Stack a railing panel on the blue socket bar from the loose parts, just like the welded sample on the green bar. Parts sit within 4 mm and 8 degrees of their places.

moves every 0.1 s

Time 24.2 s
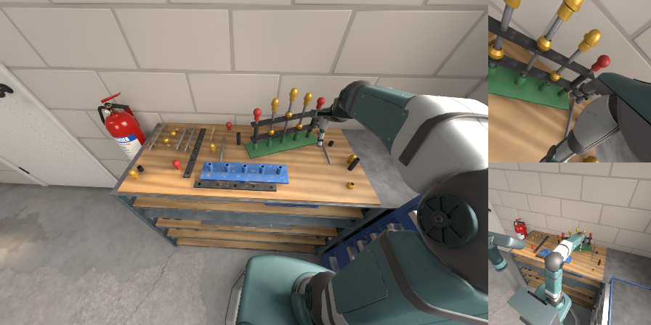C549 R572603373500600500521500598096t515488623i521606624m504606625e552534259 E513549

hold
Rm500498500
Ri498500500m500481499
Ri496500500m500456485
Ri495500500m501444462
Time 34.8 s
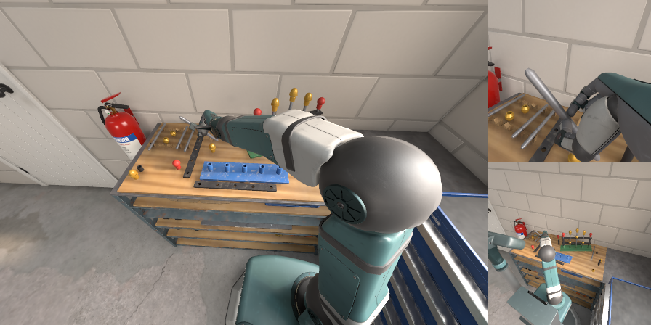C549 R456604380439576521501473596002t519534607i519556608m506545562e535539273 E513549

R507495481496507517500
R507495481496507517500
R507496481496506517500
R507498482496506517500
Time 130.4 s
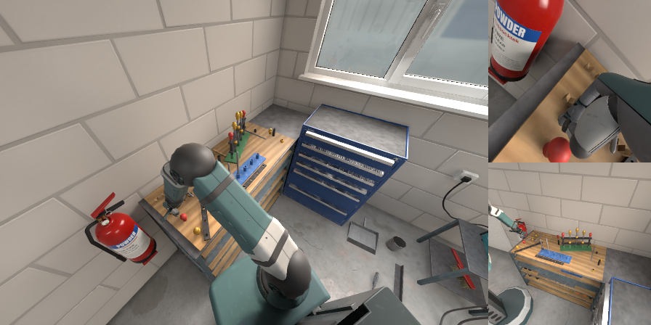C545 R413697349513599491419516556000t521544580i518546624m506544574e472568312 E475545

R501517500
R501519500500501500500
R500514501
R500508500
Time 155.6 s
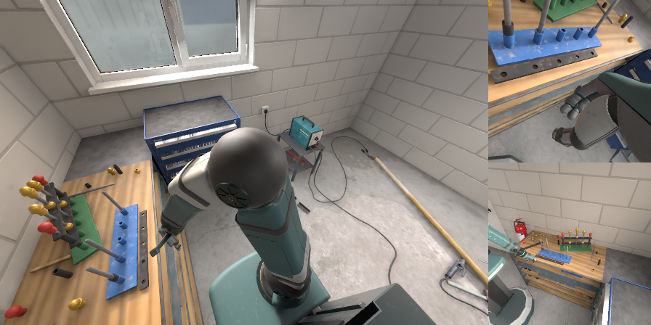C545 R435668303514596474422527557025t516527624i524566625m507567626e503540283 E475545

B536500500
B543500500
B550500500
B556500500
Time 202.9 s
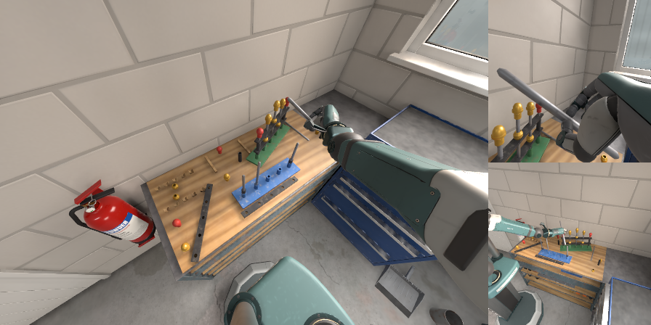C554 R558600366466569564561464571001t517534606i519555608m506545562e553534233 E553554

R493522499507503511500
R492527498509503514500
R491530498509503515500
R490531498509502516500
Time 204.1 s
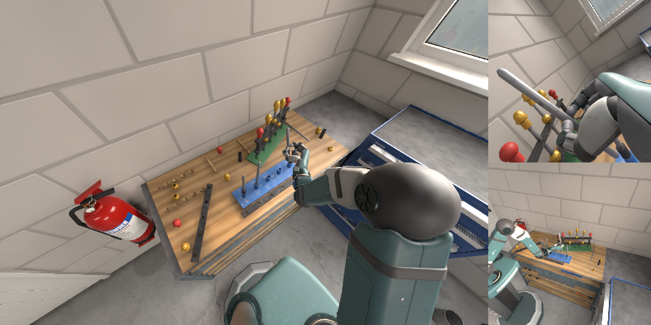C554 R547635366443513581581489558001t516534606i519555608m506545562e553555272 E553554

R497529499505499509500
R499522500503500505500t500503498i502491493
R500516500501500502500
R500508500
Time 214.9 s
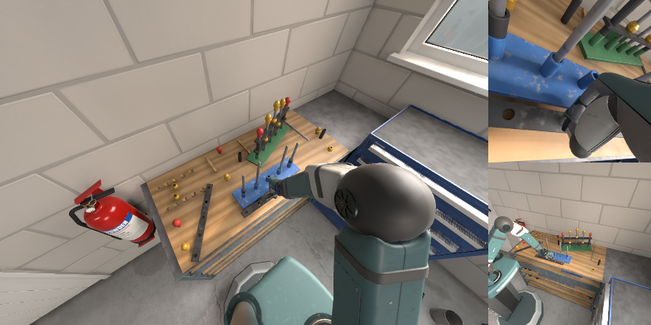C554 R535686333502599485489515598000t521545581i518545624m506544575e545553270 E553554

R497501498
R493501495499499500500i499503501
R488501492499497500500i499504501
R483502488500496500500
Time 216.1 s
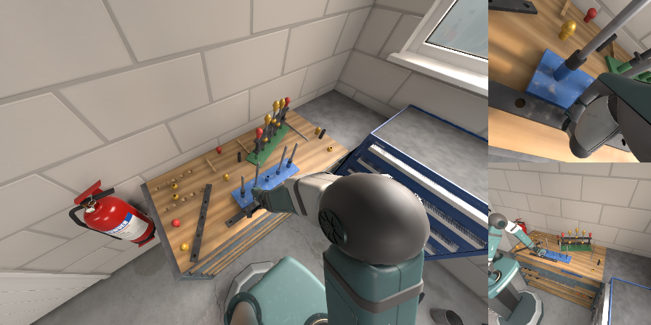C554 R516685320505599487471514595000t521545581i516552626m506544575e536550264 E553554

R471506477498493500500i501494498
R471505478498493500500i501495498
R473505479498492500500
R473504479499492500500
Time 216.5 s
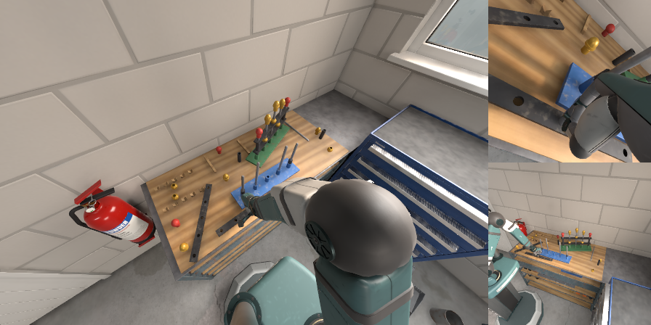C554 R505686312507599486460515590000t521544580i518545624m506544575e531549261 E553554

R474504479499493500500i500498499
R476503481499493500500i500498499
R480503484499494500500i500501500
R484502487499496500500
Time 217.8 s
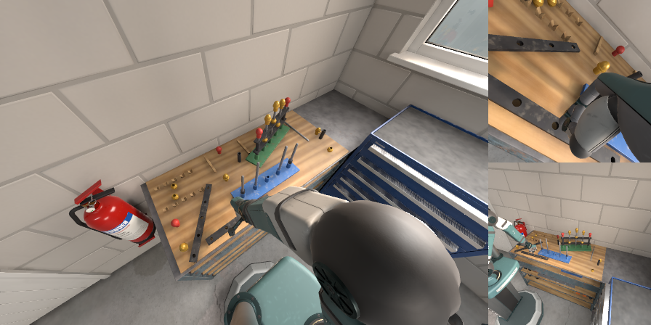C554 R496679305508599486452516586000t521544581i517547624m506544575e530544252 E553554

Rt499499514i498518504
Rt497483537i497538504
Rt494455542i498545501
Rt495445528i500542496
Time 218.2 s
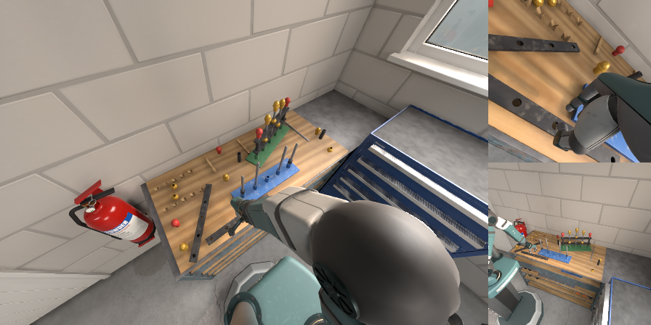C554 R496679305508599486452516586016t518531615i515580629m506544575e530544253 E553554

Rt497460509
Rt499480497
Rt500493498
hold
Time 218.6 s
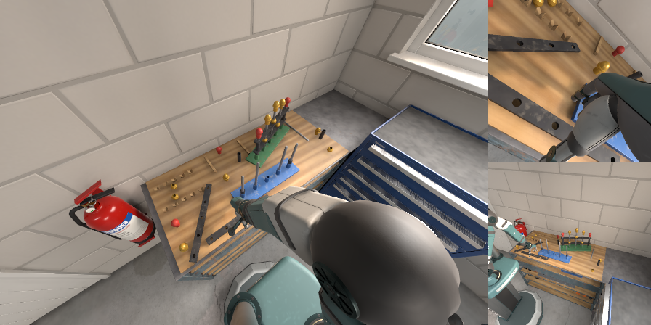C554 R496679305508599486452516586069t515490624i515603625m506544575e530544252 E553554

hold
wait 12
R500496500t500515501i500488501
R500492500t500516501i500487501
R500489500t500514499i500488500
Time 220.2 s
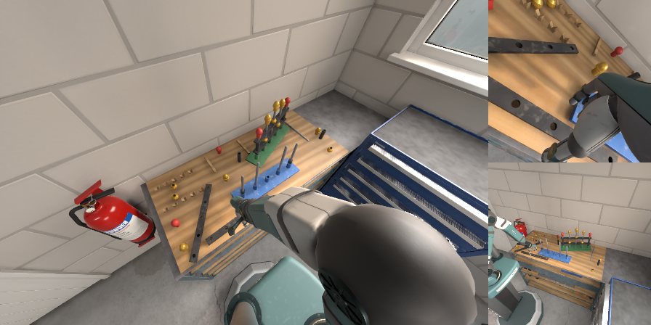C554 R496676305508599486452516586052t516501624i516592626m506544575e530544251 E553554

R501489500t500509494i500490490
R501492500502499500500t500511486i500489483
R501497500503497500500t500511484i500490483
R501500500504496500500t501510487i501491490
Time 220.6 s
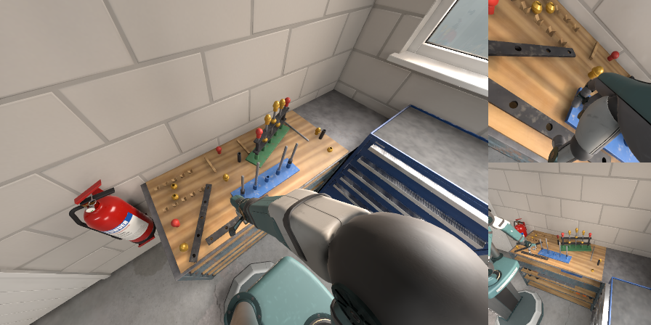C554 R496674305508599489449513585032t516515610i516578609m506544575e532542249 E553554

R501502500505496500500t499501498i500499499
R502503500506495500500t500503499i501497498m500500498
R502504500507495500500t500503499i500499500m501500500
R502504500507495500500t501505497i501496498m500500499
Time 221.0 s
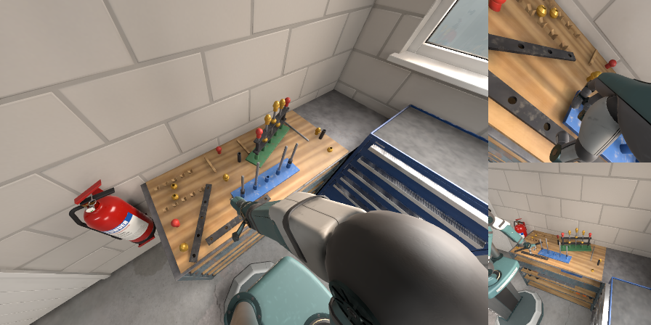C554 R497675305508600499444505582026t516519607i516575607m506544574e532542249 E553554

R501503500506496500500t500500498i500498500m500500501
R501504500504497500500t500501499
R501506500503498500500t500503499i500497499m500500498
R501508500502499500500t500501500i500499500m500499500
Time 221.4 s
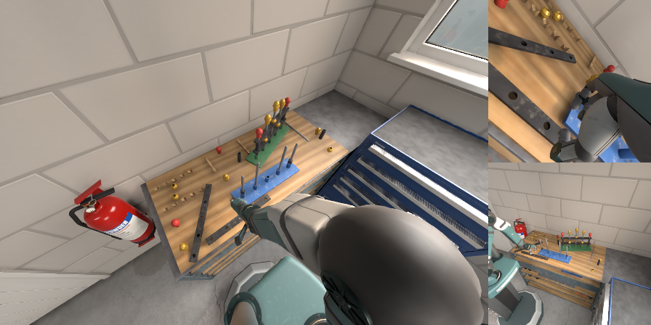C554 R497677306509599505440501580022t516521606i517572607m506544573e531543251 E553554

R500510500t500503500i500496500m500500498
R500510500t500499501i499502501m500500501
R500508500501500500500
hold
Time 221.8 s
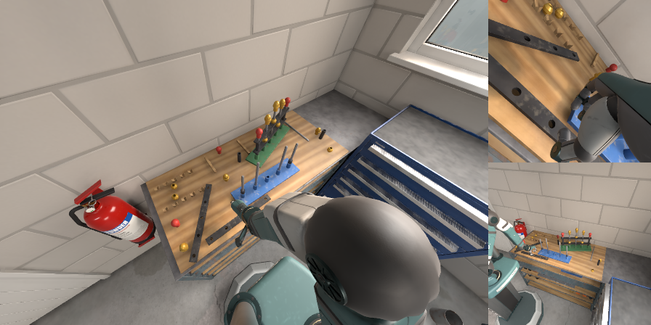C554 R498681306508599506440500580022t516521607i517573607m506544574e529546254 E553554

Ri500501500m500500501
R500500500500500500500
hold
R500502500
R499511499
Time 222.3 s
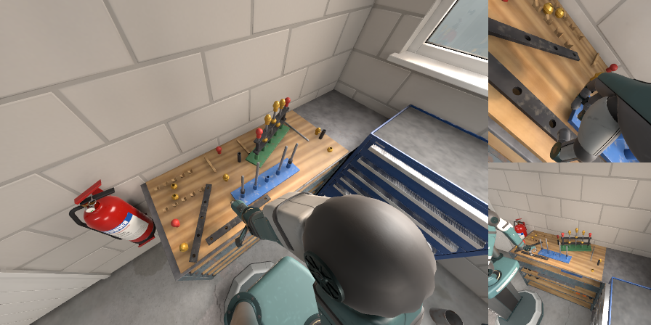C554 R497681306508599506440500580023t516521607i517573607m506544574e528546255 E553554

R499521499
R499524500
R500520500
R501512499
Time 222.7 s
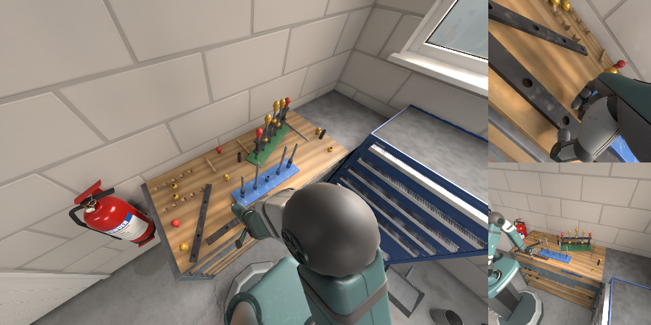C554 R497689306508599506440500580023t516521607i517573607m506544574e524552262 E553554

hold
hold
Rt501505500i500496501
hold
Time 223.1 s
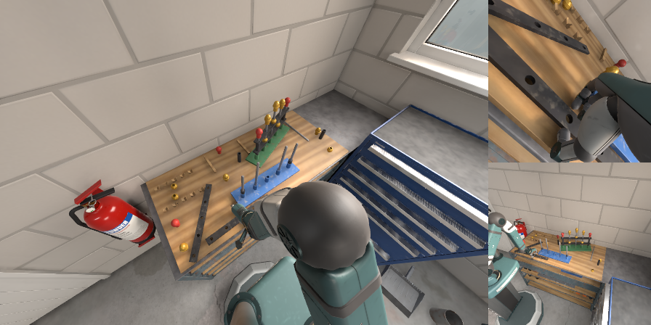C554 R497691306508599506440500580021t516522607i517572607m506544574e524553263 E553554

hold
R500502499t500498499i501495500
Ri501495500
hold
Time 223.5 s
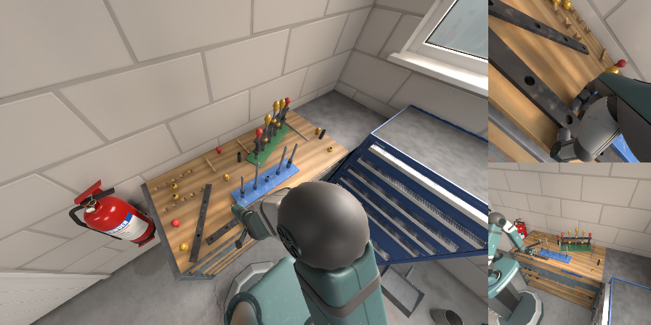C554 R497691306508599507440499580020t517522606i517569607m506544574e524553263 E553554

Ri500495500
hold
Ri500496500
Ri500496501
Ri500496501
Ri500496501
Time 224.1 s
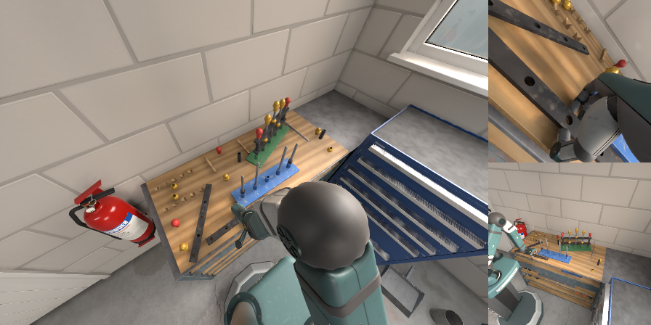C554 R497691306508599507440499580018t517521606i517565608m506544574e524553263 E553554

Ri501495500
Ri501495500
R502502498t500504500i501496499
Rt501513497i502489494m500500497
Rt502521493i504482489
Rt502522491i504479487m500500497
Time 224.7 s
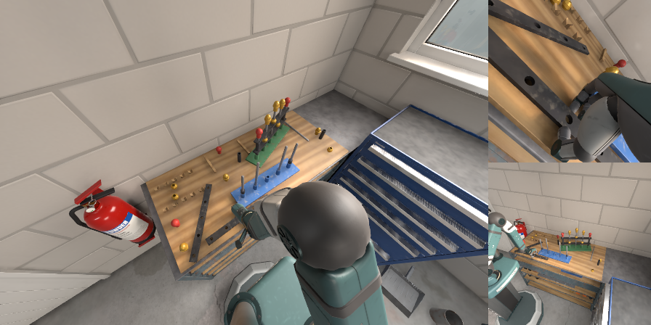C554 R497691306508599506440500580016t517523607i518564608m506544573e524553263 E553554

Rt503523490i505476486m500500497
Rm500500497
Ri505476485m500500497
Rm500500497
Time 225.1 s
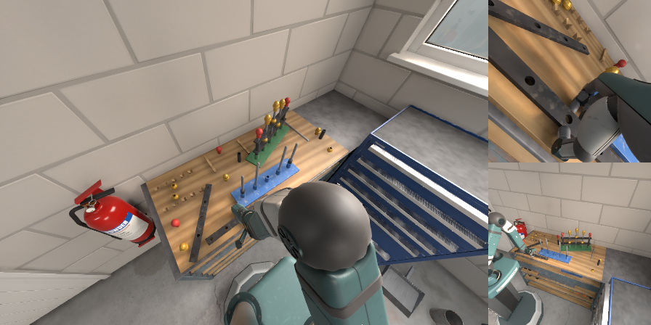C554 R497691306508599506440500580015t517525607i518565608m506544568e524553263 E553554

hold
Rm500500497
hold
Rm500500497
hold
hold
Rm500501499
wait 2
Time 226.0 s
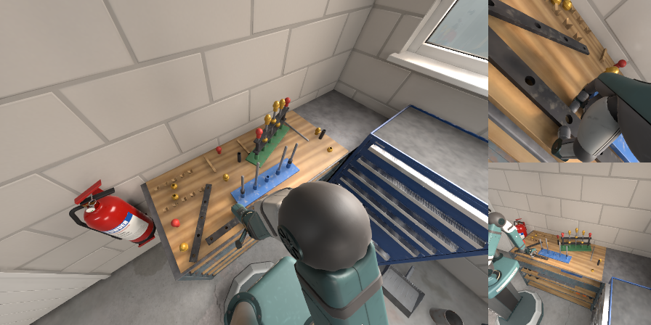C554 R497691306508599506440500580015t517525607i518565608m506545563e524553262 E553554

R501498500
R501492500
R500484500
R500478500
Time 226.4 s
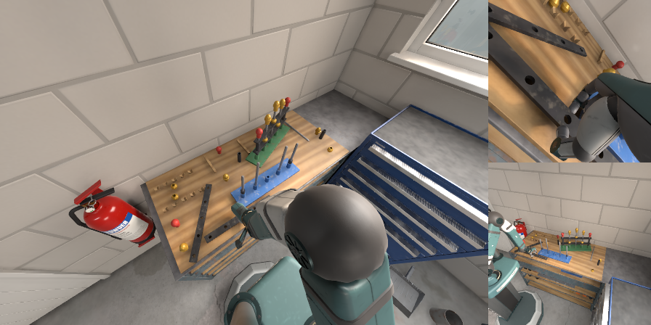C554 R497687305508599506440500580015t519524608i518564609m506545563e525550260 E553554

R500476500t500523487
R500478500
R500483500
R500488499
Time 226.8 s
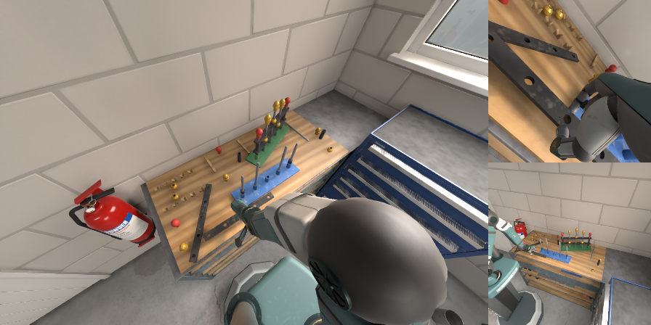C554 R497679306508599506440500580015t519524609i517564609m506545563e529545254 E553554

hold
hold
R500498500
hold
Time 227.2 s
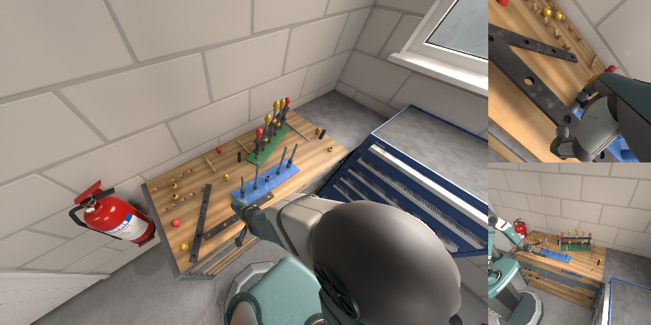C554 R497679306508599506440500580015t519525609i517564609m506545563e530544252 E553554

R500497500
R500492500
R500486500
R500478499
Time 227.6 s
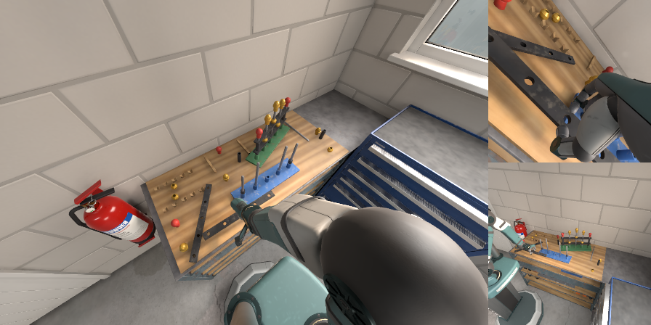C554 R497675306508599506440500580015t519525609i517564609m506545563e531543250 E553554

R500472500500499500500
R500467501501498499500
R500462503502497499500
R500460504502497498500
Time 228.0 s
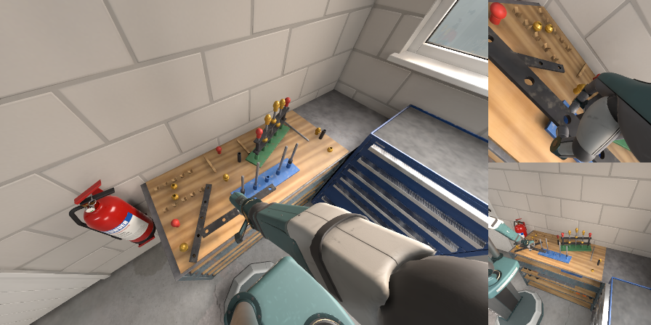C554 R497663306509599508438499578015t519525609i517564609m506545563e537537239 E553554

R500459505502497498500
R500459505502497498500
R499459505502497498500
R499460505503496498500t498522486
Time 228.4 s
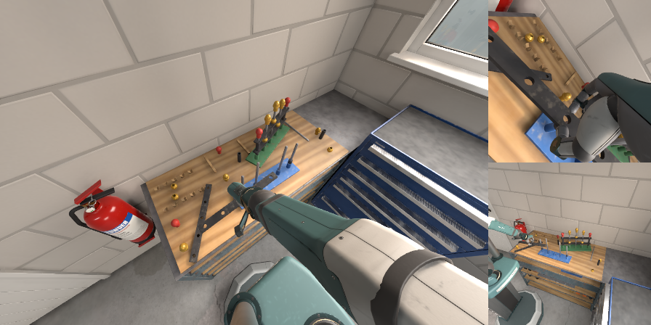C554 R497645309512599512434499575015t519525609i517564609m506545563e544533228 E553554

R498460507503496498500
R497463511502496498500
R495467515502497498500
R493474519502497498500
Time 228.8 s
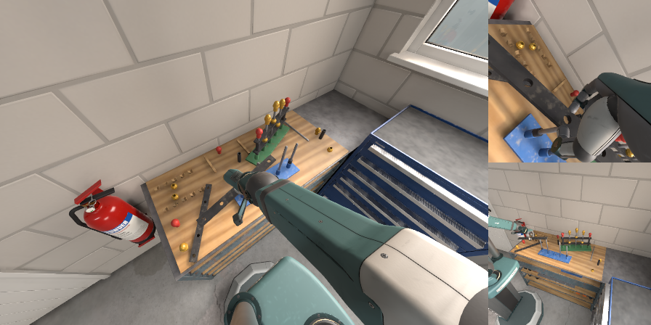C554 R496631314514598517430498571015t518525609i517564609m506545563e547532222 E553554

R491480522502497498500
R488489526501497498500
R485495530501497498500
R484502532501497498500
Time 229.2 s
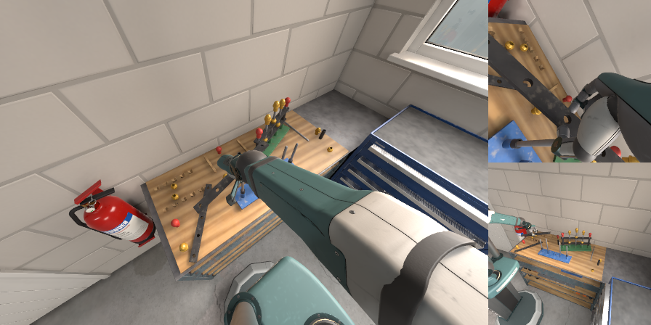C554 R490627326517597519427500568015t518525609i517565610m506545563e543534229 E553554

R483507532501497498500
R483511532
R483514531501498499500
R484516531
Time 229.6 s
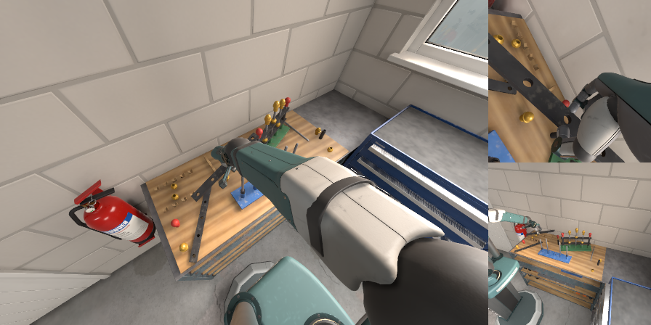C554 R484632338519596520425501566015t518525609i517565610m506545563e536538243 E553554

R484517530500499499500
R484517530
R484518529
R485519529500500500500
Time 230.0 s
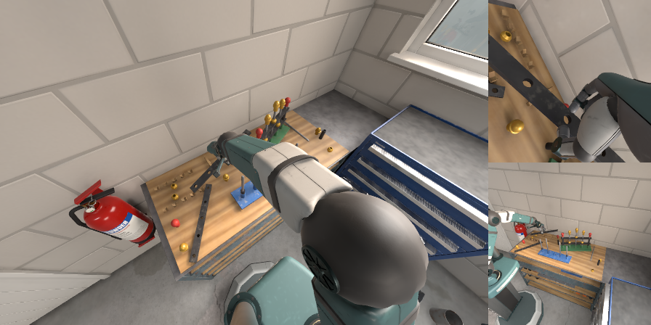C554 R477640351520596519425503566015t518525609i517565610m506545563e529547256 E553554

R486520529
R487521528500501500500
R487522528499502501500
R489523527499503502500
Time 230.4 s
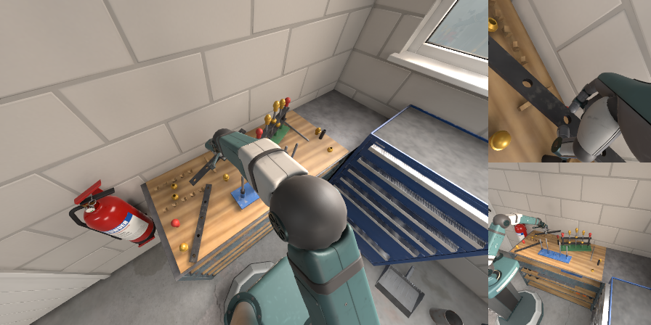C554 R471651365520597517426504567015t518525609i517565610m506545563e523558268 E553554

R490525526499504503500
R492526525499506504500
R495527522499507504500
R498528519498508505500
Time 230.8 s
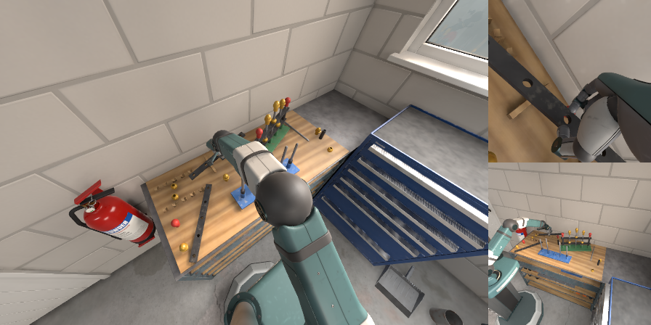C554 R468663375517598512432503573015t517525609i517565610m506545563e519571277 E553554

R500527517498509505500
R501524514498508505500
R501520511499507504500
R500516508500505504500
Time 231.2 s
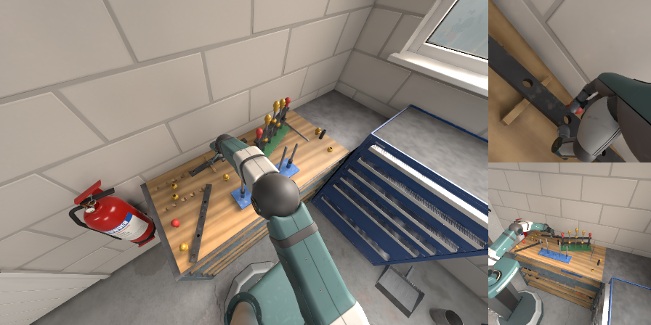C554 R468673380512599508439501580015t517525609i517565610m506545563e517582283 E553554

R500513506500504503500
R500511503
R500508501
R500504499500500500500t499522485i505476484
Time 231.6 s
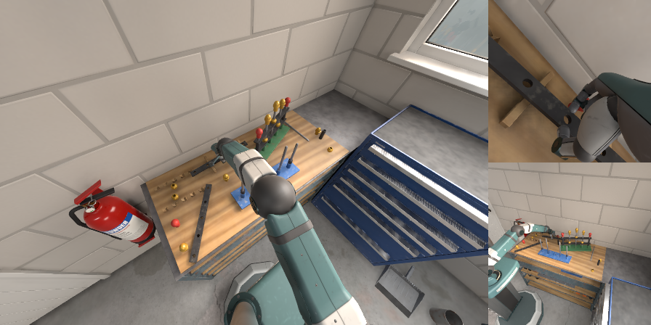C554 R468680382510599507442500582015t517525609i517565610m506545563e517587285 E553554

hold
hold
hold
hold
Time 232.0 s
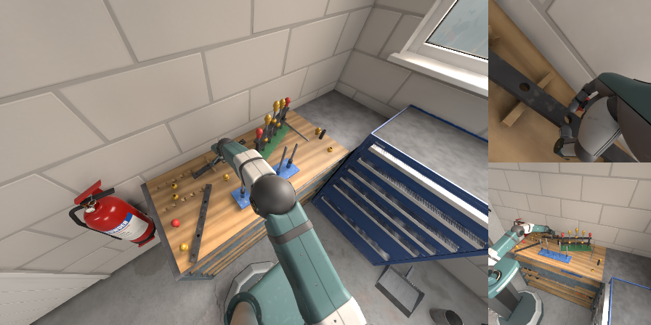C554 R468680382510599507442500582014t515526608i518566611m506545563e517587285 E553554

hold
R500497498
hold
R500497499
hold
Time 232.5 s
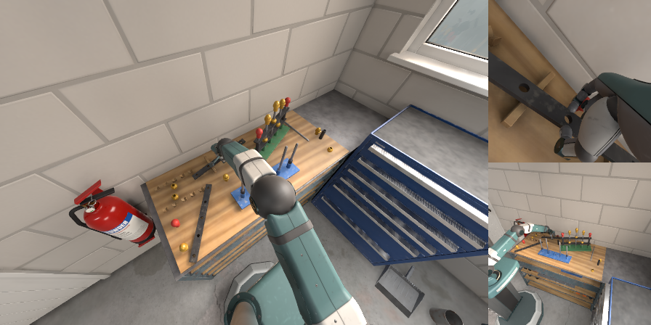C554 R468679382510599507442500582014t515527608i518566611m506545563e517587285 E553554

hold
R500502498
R500507497
R500510498
